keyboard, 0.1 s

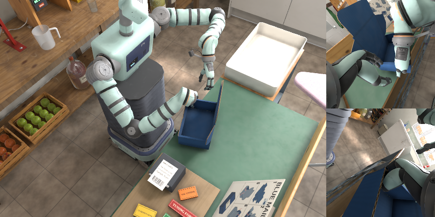R 89 1149 829, 12 99 -6, 40 0 92, 3, tips 12 27 104, 18 41 105, 4 45 103. L 136 1040 870, -30 95 -10, -43 -4 90, 44, tips 13 -11 104, 17 -67 105, 3 -67 105. Base. Camera 1175, -5 82 57, 100 6 0

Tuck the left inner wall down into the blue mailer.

R> x3 L> a1 r1 s1 i1 e2 l3
